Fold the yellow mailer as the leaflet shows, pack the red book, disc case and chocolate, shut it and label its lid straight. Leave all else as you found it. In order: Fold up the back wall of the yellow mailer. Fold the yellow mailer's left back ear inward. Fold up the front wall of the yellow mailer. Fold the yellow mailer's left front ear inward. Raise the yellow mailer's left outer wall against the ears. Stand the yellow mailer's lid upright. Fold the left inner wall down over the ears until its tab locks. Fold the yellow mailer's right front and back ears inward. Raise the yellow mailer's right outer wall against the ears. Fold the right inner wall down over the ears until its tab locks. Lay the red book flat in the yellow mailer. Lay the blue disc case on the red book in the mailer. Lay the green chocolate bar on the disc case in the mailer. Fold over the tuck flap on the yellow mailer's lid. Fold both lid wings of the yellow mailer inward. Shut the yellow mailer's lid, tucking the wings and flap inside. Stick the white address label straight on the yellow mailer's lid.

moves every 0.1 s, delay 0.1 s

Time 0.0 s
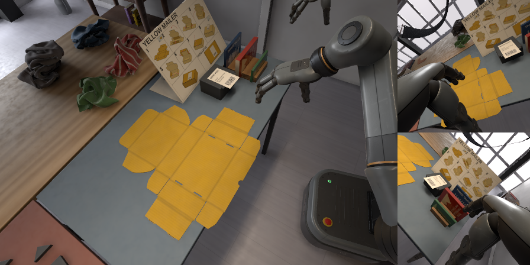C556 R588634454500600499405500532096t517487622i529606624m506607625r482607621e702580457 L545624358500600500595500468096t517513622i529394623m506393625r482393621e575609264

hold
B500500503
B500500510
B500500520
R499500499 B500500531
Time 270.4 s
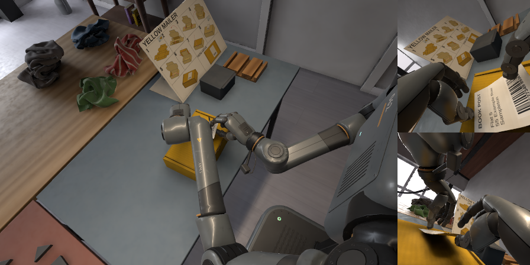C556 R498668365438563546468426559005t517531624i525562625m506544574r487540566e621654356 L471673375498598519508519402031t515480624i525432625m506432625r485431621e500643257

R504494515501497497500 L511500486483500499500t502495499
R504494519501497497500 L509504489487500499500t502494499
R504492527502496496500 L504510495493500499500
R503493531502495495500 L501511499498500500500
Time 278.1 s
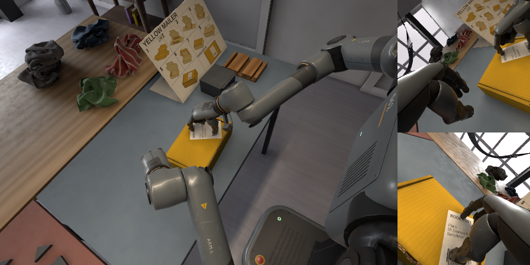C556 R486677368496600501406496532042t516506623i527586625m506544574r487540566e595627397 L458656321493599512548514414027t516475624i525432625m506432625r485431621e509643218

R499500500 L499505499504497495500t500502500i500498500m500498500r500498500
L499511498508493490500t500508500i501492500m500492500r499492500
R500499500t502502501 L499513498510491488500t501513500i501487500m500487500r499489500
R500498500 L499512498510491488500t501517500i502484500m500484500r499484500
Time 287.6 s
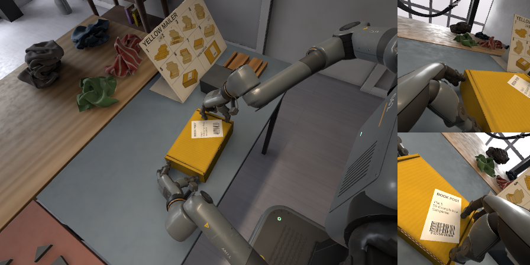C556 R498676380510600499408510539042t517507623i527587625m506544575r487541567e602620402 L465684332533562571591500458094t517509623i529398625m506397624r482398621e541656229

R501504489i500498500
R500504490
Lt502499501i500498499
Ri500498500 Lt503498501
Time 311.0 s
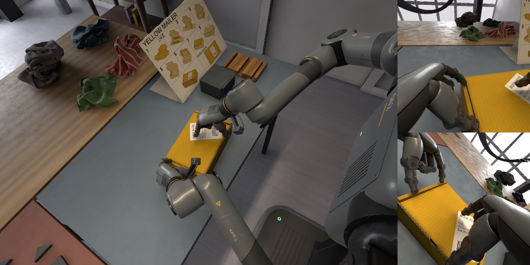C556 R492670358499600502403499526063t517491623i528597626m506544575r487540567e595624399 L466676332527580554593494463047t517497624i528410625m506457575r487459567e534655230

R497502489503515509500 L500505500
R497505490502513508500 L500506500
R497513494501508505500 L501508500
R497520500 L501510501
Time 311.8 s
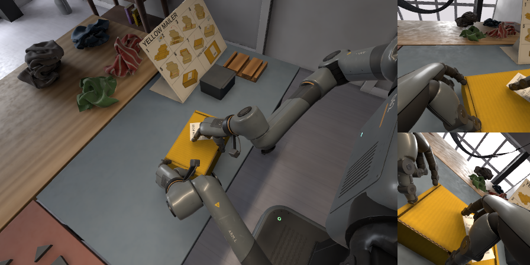C556 R490676354486599507413485546063t517491623i528597626m506544575r487540567e594635390 L465676332527579554593494463049t520499623i528410625m506457575r487459567e534655230

R499501501 Lt493497500
R496502503e497497503 L501509501
R493504505 Lt492497501
R492503505
R493501503 Lt491496501i500501501
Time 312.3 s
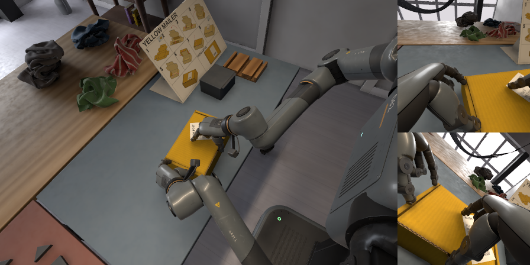C556 R489677355486599507413485546063t517491623i528597626m506544575r487540567e593634391 L465676332527579555593494464049t520499623i528410625m506457575r487459567e534656230

R494500503500499500500 Lt491496500
R495500504 Lt490496499
R494500504
R494501504t500503501
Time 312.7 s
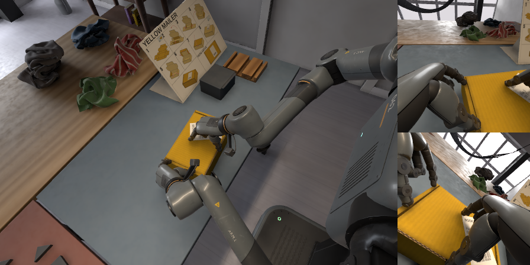C556 R487677355486599507412485545065t517489622i528597626m506544575r487540567e591634391 L465676332527579555593493464048t519498624i527410626m506457575r487459567e534656231

R495501503t500505502 Lt490496499
Rt500507502 Li500501499
Rt500509503 Lt489496499
R498502502t500510503
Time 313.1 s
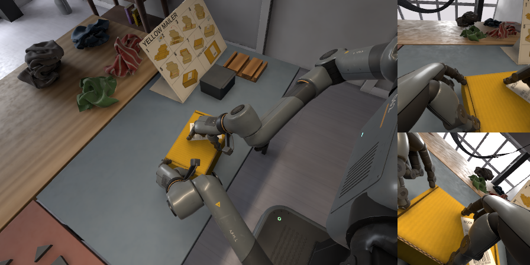C556 R485677356486599507412485545069t517485621i528597626m506544575r487540567e591634391 L465676332527579555593493464048t518498623i528410625m506457575r487459567e534656231

Rt500511504
R500503501t499512504
R502504500t499513504
R500505501t500513504
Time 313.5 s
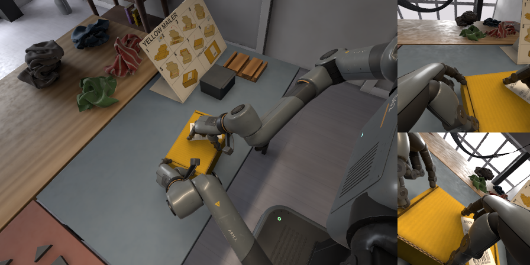C556 R486677356487599507412485545067t517487622i528597626m506544575r487540567e591634391 L466676332528579554593493463047t517497623i528410625m506457575r487459567e534656231

R496505503
R494504504 Lt491497500i500501501
R493504505t501512503 Li500500501
hold
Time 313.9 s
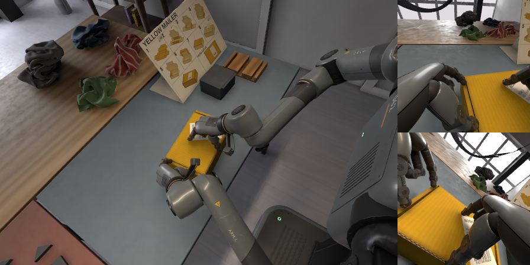C556 R486677356487599506412486545066t516488622i528597626m506544575r487540567e591634390 L466676332528579554593493463047t516497623i527410625m506457575r487459567e534656231

Rt501515504
Rt501517504
hold
Rt501518505 Lt491499499i500499499
R496502504t501519505
R496500504t502519505
R496499503t502519504
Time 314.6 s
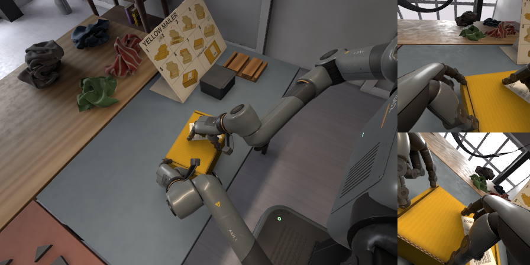C556 R486677356487599506412486545065t516488622i528597626m506544575r487540567e590634390 L466676332528579554593493463047t516497624i528410625m506457575r487459567e534656231

R496498501 Lt503501501i500501501
R497497501t503510502 Lt507502501i500503501
R497497501t503506501 Lt508502500i500504501
R498497501t501496500 Lt508501500
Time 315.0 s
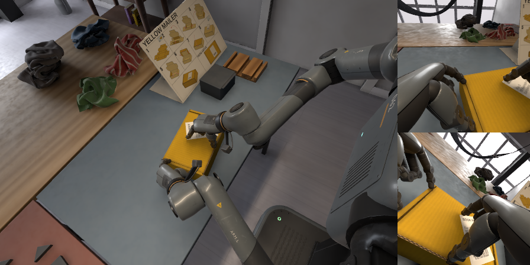C556 R485675357487599507412485545050t517504626i528597626m506544575r487540567e590633391 L465676332525579555593496463048t510496623i528408625m506457575r487459567e535656230

R498496501t499488498 Lt508501500i500504501
R499498501t498487497
Lt503500500i500504501
Rt499495499 Lt500499500i500505500
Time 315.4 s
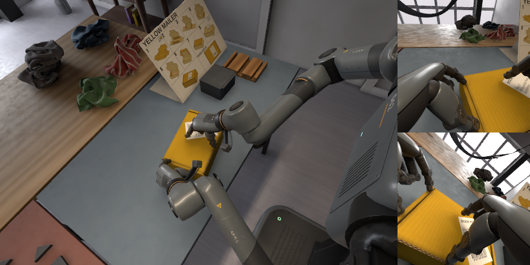C556 R484674357486599507412485545058t517496625i528597626m506544575r487540567e590633391 L465676332525579556593497463049t518498623i528408625m506457575r487459567e535656230

Lt498499500
hold
hold
R499501501 Lt498499500i500506501
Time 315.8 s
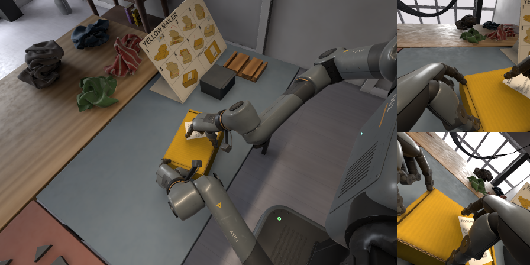C556 R484674357486599507412485545062t517492623i528597626m506544575r487540567e590633391 L465676332525579556593497463049t517498623i528409625m506457575r487459567e535656230

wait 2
R502501500500498500500 L501504500t499505500i500501501
R506501500500495500500 L501498500t499512499i500494501
R509500499500495500500 L501493501t500515498i501488499
R509500498500495500500 L500490502498501499500i501487497
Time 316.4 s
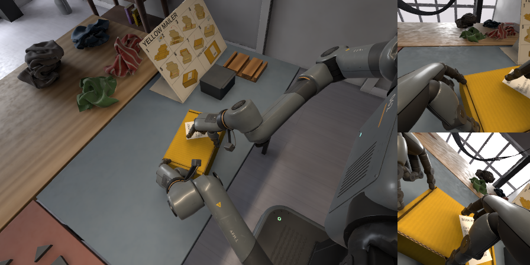C556 R486674357486599506410485541062t517492623i528597626m506544575r487540567e592633392 L465675332526580554593495463058t516505623i528405626m506457575r487459567e535656230

L496492506497507501500t501505499i501492498
R501502500 L493496511495514502500
L491498513494517503500
R499503500 L490498514494517503500
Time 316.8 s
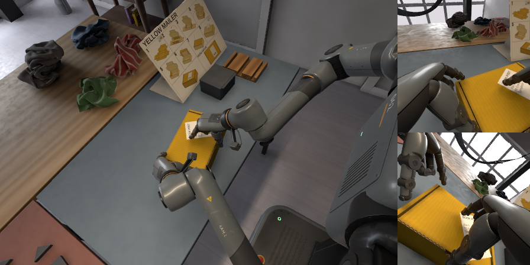C556 R488674356486599506409484538062t517492623i528597626m506544575r487540567e594632393 L464673335531583546587494451071t516513622i529394623m506457575r487459567e527654231

L491498514494517503500
R501501500 L493498514494517503500
R501501500e500498502 L493498514494516503500
R500502500e500498502 L492498514494517503500
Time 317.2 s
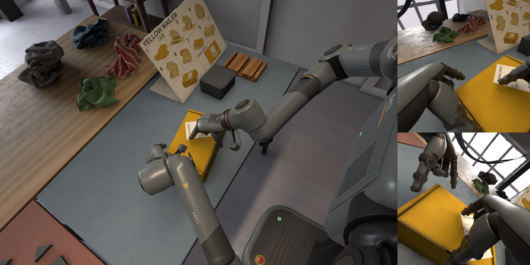C556 R488675356486599506409485538062t517492623i528597626m506544575r487540567e595632393 L460672341537588528571492431071t517513622i529394624m506457575r487459567e511650236

R500502500 L491499514494517503500
R500502500 L492499514494516503500
R500502500 L493498514494516504500
L493498514494517504500
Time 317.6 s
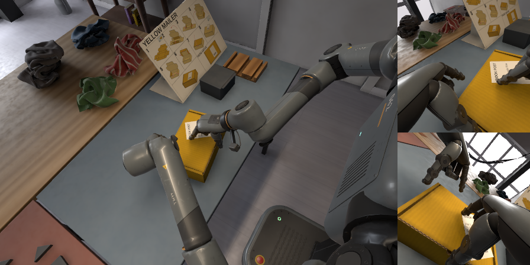C556 R488676356486599506409485538062t517492623i528597626m506544575r487540567e594632393 L457671347538592510552488415071t517513622i529394624m506457575r487459567e499643244

R500502500 L493499513494517503500
R500502500 L494501513494515503500
R499503501 L498511508496510502500
R497504501 L503519502499504501500
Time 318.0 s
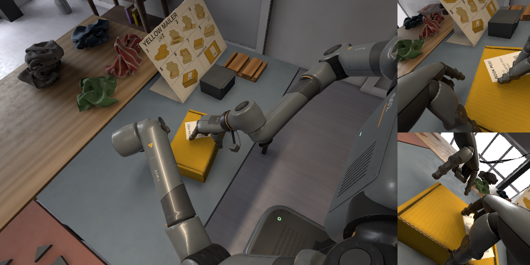C556 R488677357486599506409485538062t517492623i528597626m506544575r487540567e594632393 L454672352534594493531482407071t517513622i529394624m506457575r487459567e490635255

R496503501 L506516497502501501500
R496501501 L506509496503500501500
R496500501 L506505496503499501500
R496500501 L506504497503499501500
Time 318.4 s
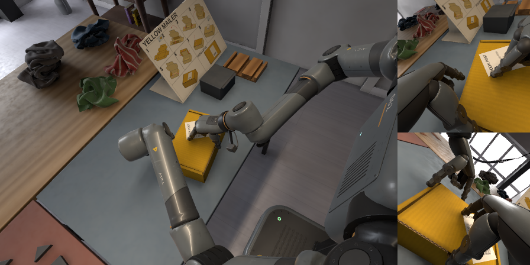C556 R486678357486599506409485538062t517492623i528597626m506544575r487540567e594632393 L456678351533594494529484406071t516513622i529394624m506457575r487459567e492637254

R496500502 L505504498
R495501503 Lt501499501
R494501504 L503503499t502498501
R493501504
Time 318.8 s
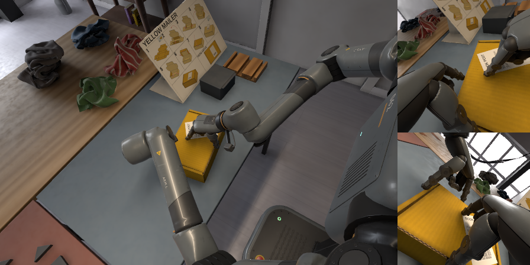C556 R484678358486599506409485538066t516488622i528597626m506544575r487540567e592632392 L457678350532595496530486406073t515515621i529394624m506457575r487459567e493638252

R493501504 Lt503497501
R493501503t501506502 L502503500t503496501
Rt502509503 Lt503496502
Rt502511504
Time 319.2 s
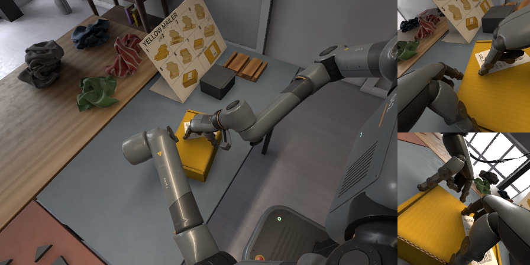C556 R482678359486599506409485538071t515483620i528597626m506544575r487540567e590632392 L458678350532595496530486406073t516515621i529394623m506457575r487459567e493638252

Rt502513505 Lt503496502
Rt503515505 Li500501501
Rt503516505 Lt503495502
R496500502t503517505 L502504501i500502501
Rt503518505 L503505501
R495499502t503519505 L504506501i500502501
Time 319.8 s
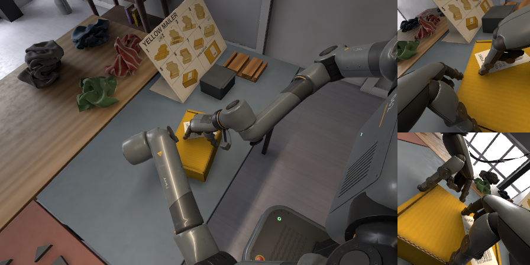C556 R482678359487599506409486538069t516485621i528597626m506544575r487540567e590632392 L457678350531595496530486406072t517514621i529394623m506457575r487459567e493638252

Rt504520505 L505507501
R495498502t505521505 Lt503494502i500503501
R495496501t505522506 Li500504501
R495494501t505523506 Lt503493502
